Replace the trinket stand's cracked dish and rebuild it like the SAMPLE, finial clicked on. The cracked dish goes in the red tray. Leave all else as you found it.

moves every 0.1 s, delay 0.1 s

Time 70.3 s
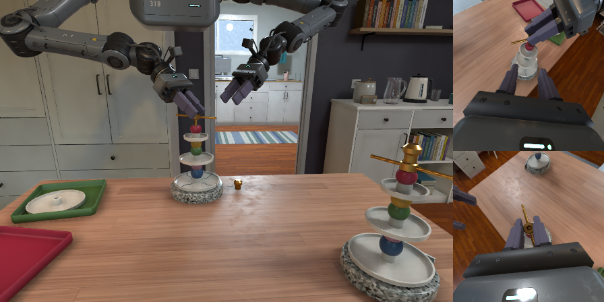C518 R482530431566564461449500414023e357482457 L501528449441565451436500577043e595455528

R494483498 L472515477
R487500496 L469517475e482523464
R481514495 L470516476
R475527492 L478512482
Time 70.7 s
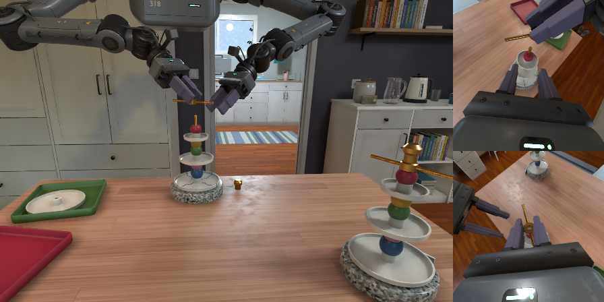C518 R478526430566564461449500414023e352479458 L489534439441564451437500577043e587466513

R471536489 L486507489
R475542488 L494503495
R481545487500500500500
R486547487
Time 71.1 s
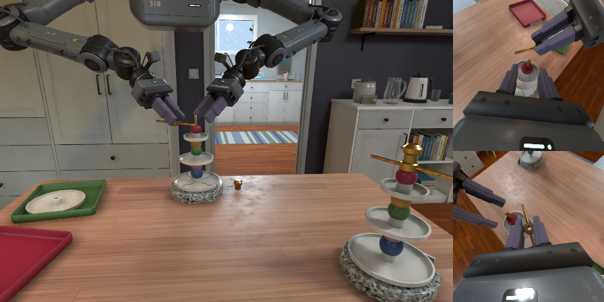C518 R467542425566564461450500414023e346480464 L483537435441564451436500577043e584468509

R487548487
R487548487
R488547486
R488545487
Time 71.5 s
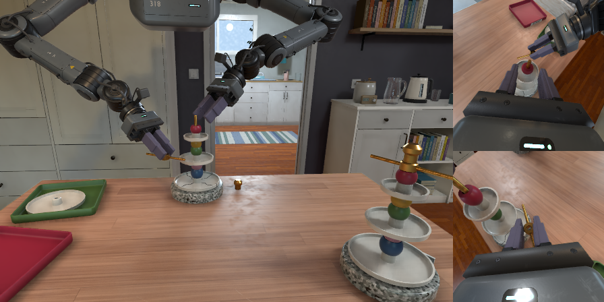C518 R461564419566564461450500414023e350486466 L483537435441565451436500577043e584468510

R489542488
R491531491
R495519495
R497508497
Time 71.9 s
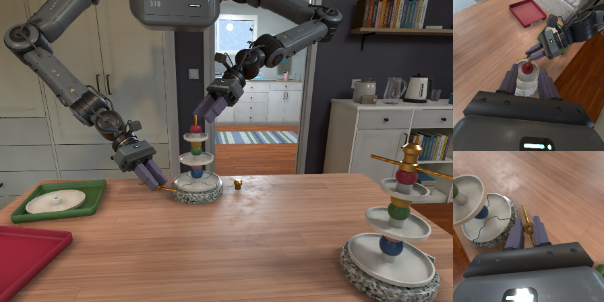C518 R457580414566564461450500414023e356491467 L483537435441565451436500577043e584468510

hold
hold
hold
R500504500 L497502497
